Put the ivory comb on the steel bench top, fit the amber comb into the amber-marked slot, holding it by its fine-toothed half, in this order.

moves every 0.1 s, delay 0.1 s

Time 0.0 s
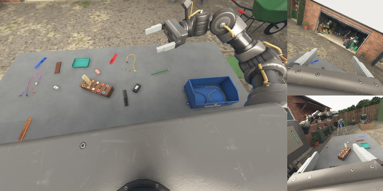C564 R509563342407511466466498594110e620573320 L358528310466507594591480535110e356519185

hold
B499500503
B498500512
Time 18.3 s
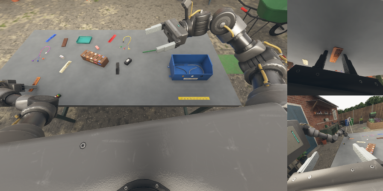C564 R509562342407511466466498594110e620573320 L313638333502582556400500503046e386604284

L500500500500500500460
L500500500500500500460
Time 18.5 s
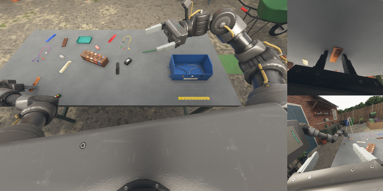C564 R509562342407511466466498594110e620573320 L313638333502582557400500503037e387604284

L500500500500500500470
hold
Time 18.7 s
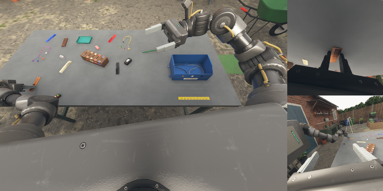C564 R509562342407511466466498594110e620573320 L313638333501583556400500503026e386604284

hold
L500496500
L500487500
L500475500
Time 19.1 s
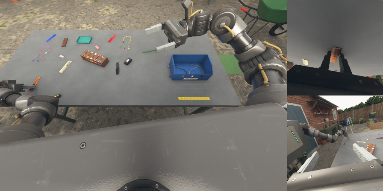C564 R509562342407511466466498594110e620573320 L313638333501582557400500503026e386604284

L500463500
L501463500
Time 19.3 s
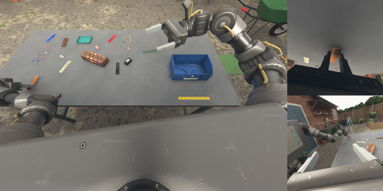C564 R509562342407511466466498594110e620573320 L313633333501583556400500502026e386603285

L501479499
hold
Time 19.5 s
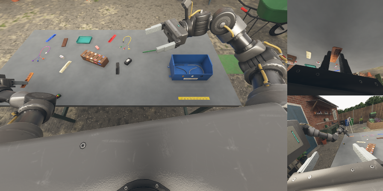C564 R509562342407511466466498594110e620573320 L313625333501583556400500502026e385601286

hold
hold
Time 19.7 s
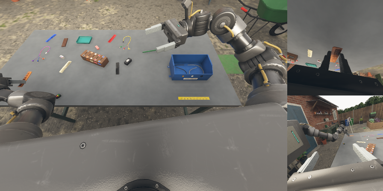C564 R509562342407511466466498594110e619573320 L313623333501583556400500503026e385600287

L509494507499504506500
L519487515499509512500
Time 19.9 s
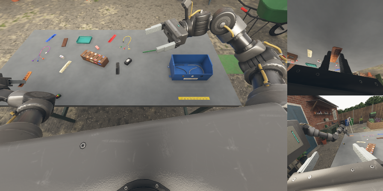C564 R509562342407511466466498594110e620573320 L313624333502582556400500503026e385600287

L530481523498514519500
L535476527498517523500
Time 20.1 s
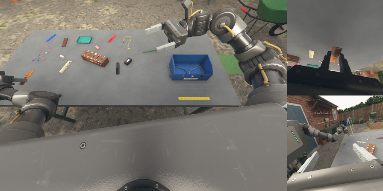C564 R509562342407511466466498594110e620573320 L317621336498583556401491509026e389602288

L539476530497519525500
L540477530496520525500
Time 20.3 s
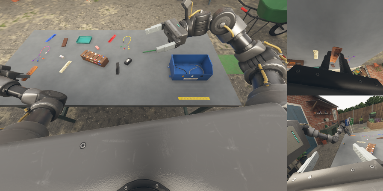C564 R509563342407511466466498594110e620573320 L324616342490583555405475521026e395605290

L540478531495520526500
L539480531494520526500
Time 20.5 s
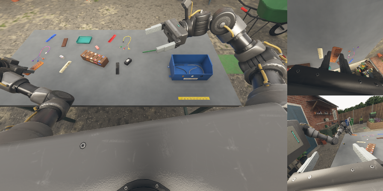C564 R509563342407511466466498594110e620573320 L332611348482582554416459535026e400608291

L539481531493520525500
L539483531492519524500
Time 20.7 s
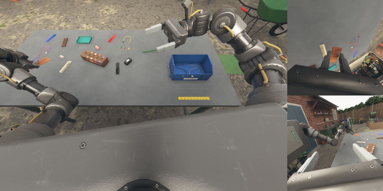C564 R509562342407511466466498594110e620573320 L341607355474581553431446549026e403610290

L540485531490518525500
L539487530489518525500
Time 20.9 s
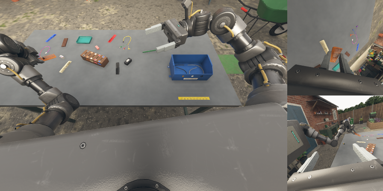C564 R509562342407511466466498594110e620573320 L349603361467579552449439561026e403611288

L539489530488518524500
L539490530487518523500
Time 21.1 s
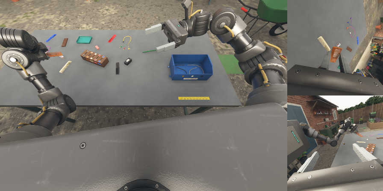C564 R509562342407511466466498594110e620573320 L358600368459576550470436571026e399610287

L539492530485517523500
L539493530484516523500
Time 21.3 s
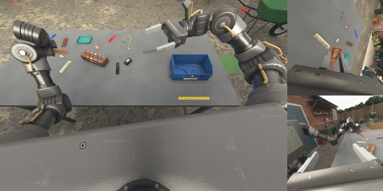C564 R509562342407511466466498594110e620573320 L366598374452573549491440580026e396607289

L539495530483516523500
L539497530482515523500
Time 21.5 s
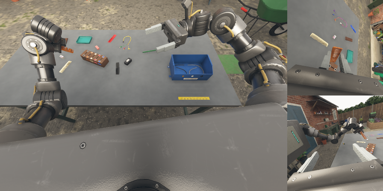C564 R509562342407511466466498594110e620573320 L375597381445570547510450586026e395601293

L540499530481514522500
L539501529481513521500
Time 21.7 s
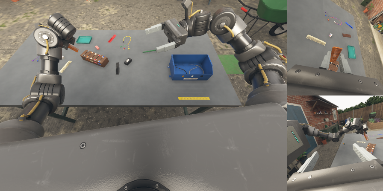C564 R509562342407511466466498594110e620573320 L383596387439566544527465590026e396594299

L534508525482512518500
L527514520486509514500
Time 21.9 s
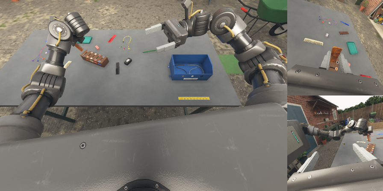C564 R509562342407511466466498594110e620573320 L392596393432561541540484590026e400586306

L515519511492505508500
L504519503
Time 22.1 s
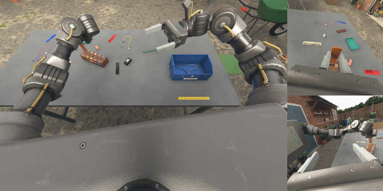C564 R509563342406510466466498594110e619573320 L398599398428558539547499588026e405581310

L499514499500501500500
hold
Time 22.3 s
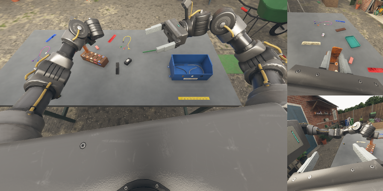C564 R509563342406510466466498594110e619573320 L399604399427557539548503587026e406581311

hold
hold
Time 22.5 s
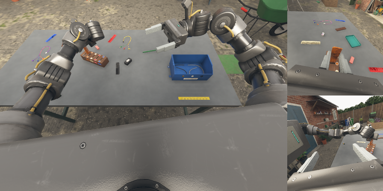C564 R509562342407511466466498594110e620573320 L399605399428557539549502587026e406581310

hold
L500500500
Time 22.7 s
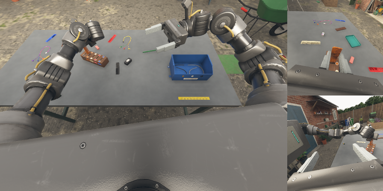C564 R509562342407511466466498594110e620573320 L399605399428557539549502587026e406581310

hold
hold
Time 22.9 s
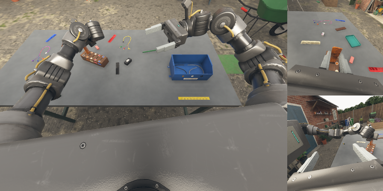C564 R509563342407511466466498594110e620573320 L399605399428557539549502587026e406581310

hold
L500500500
L500502500500499500500
L500504499500498500500
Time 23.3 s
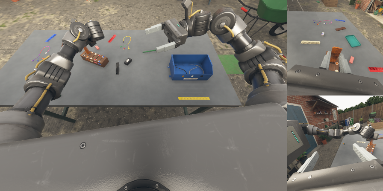C564 R509562342407511466466498594110e620573320 L399605399428557539549502587026e406581310

L500505499500498500500
L500506499
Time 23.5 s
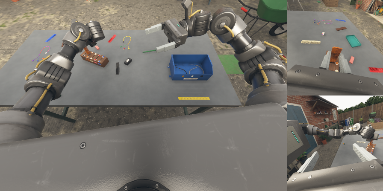C564 R509562342407511466466498594110e620573320 L399606399427557538548502588026e407581311

L500506500
L500506500
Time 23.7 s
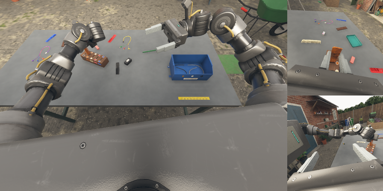C564 R509563342407511466466498594110e620573320 L399607398427557538547502588026e407581311

L500505500
L500506499
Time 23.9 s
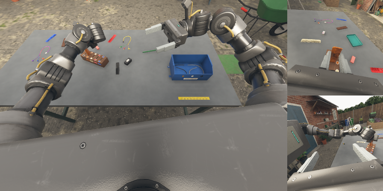C564 R509562342407511466466498594110e620573320 L399608399427557538547502588026e407582311

L500507500500500500500
L500507500
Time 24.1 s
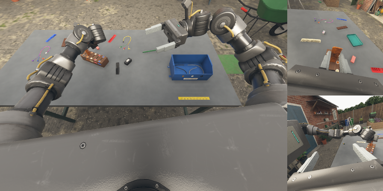C564 R509562342407511466466498594110e620573320 L399609398427557537547502588026e407582311

L500506500
L500505500
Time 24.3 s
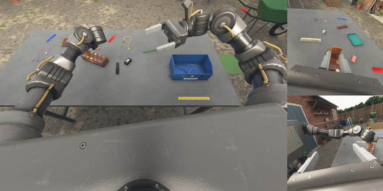C564 R509562342407511466466498594110e620573320 L399611399427557537547502588026e407582310

L500505500
L500505500
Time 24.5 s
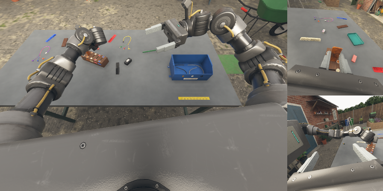C564 R509562342407511466466498594110e620573320 L399612399427557537547502588026e407582310

L500506500
L500506500
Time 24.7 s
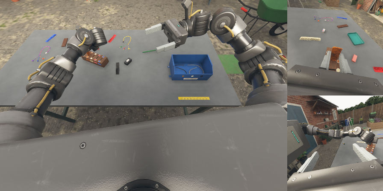C564 R509562342407511466466498594110e620573320 L399613399427557537547502588026e407583310

L500506500
L500506500
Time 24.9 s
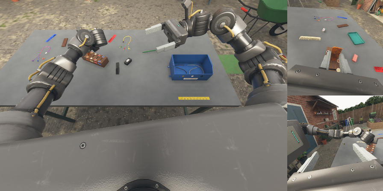C564 R509562342407511466466498594110e620573320 L399615399427557537547502588026e407583310

L499506499
L500506500
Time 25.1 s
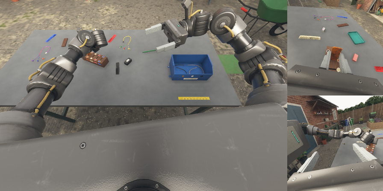C564 R509562342407511466466498594110e620573320 L399616399427557537547502588026e407583310

L500505500
L500500500
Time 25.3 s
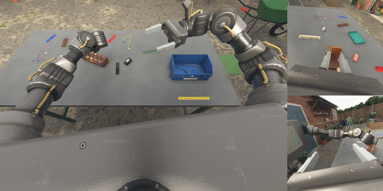C564 R509562342407511466466498594110e619573320 L399616399426556538547502588026e407583310

hold
hold
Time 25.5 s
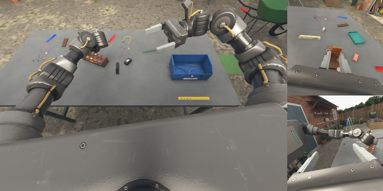C564 R509562342407511466466498594110e619573321 L399616399426556538547502588026e407583310

hold
hold
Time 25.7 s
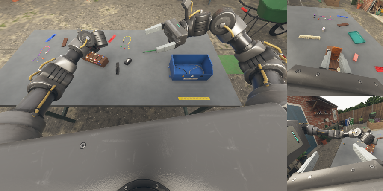C564 R509563342407511466466498594110e620573320 L399616398427557537547502588026e407583310

hold
L500500500500500500521
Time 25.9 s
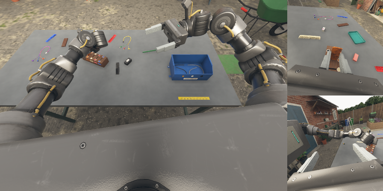C564 R509562342407511466466498594110e620573320 L399616399427557538547502588026e407583310

hold
hold
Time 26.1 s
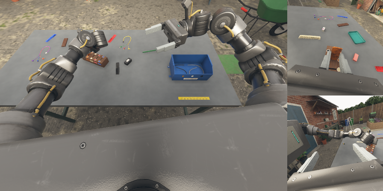C564 R509562342407511466466498594110e620573320 L399616398427557538547502588026e407583310

hold
hold
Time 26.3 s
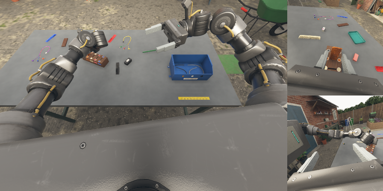C564 R509562342407511466466498594110e620573320 L399616398427557538547502588047e407583310

hold
L503497498500500500504
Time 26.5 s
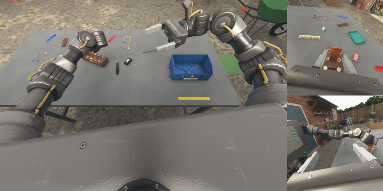C564 R509562342407511466466498594110e620573320 L399616398427557538547502588047e407583310

L510491495
L518484491500500500504
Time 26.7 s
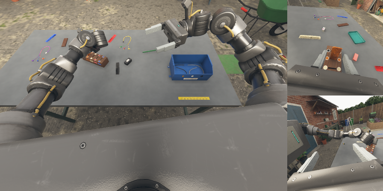C564 R509562342407511466466498594110e620573320 L400615398427557537547502588051e407584310

L525477487
L528472486
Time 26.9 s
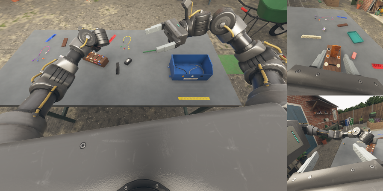C564 R509563342407511466466498594110e620573320 L405612396427557538547502588055e408585310

L527467486
L524468487
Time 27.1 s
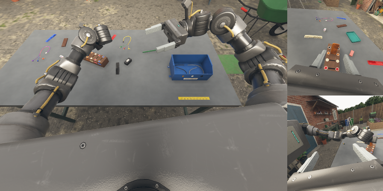C564 R509562342407511466466498594110e620573320 L410605393427557538547502588055e411587310

L518475490
L512483494e496495502
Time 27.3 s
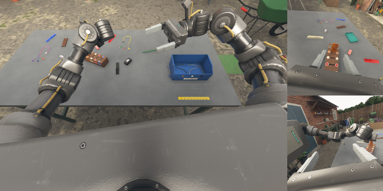C564 R509562342407511466466498594110e620573320 L415599390427557538547502588055e414588310

L507489496e488492501
Le492495500
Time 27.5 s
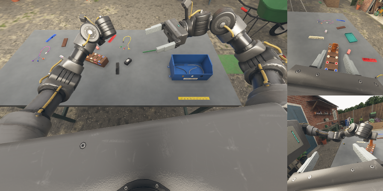C564 R509562342407510466466498594110e619573320 L417595389427557538547502588055e414587310

hold
hold
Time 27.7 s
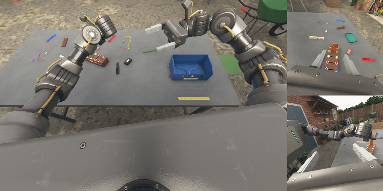C564 R509563342407511466466498594110e620573320 L418595389427557537547502588055e413586311

hold
hold
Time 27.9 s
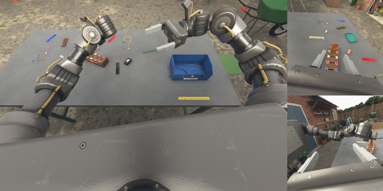C564 R509563342407511466466498594110e620573320 L418595389427557537547502588055e412586310

L500500500
hold
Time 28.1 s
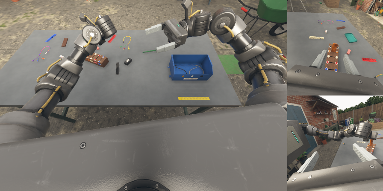C564 R509563342407511466466498594110e620573320 L418595389427557537547502588055e412586310

hold
hold
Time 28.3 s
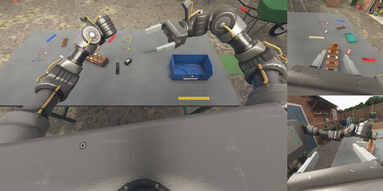C564 R509563342407511466466498594110e620573320 L418595389427557538547502588055e413586310

hold
hold
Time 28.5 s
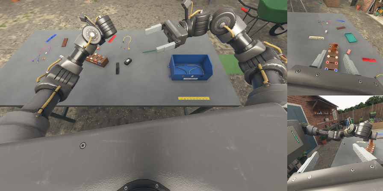C564 R509563342407511466466498594110e620573320 L418595389427557538547502588055e412586310

hold
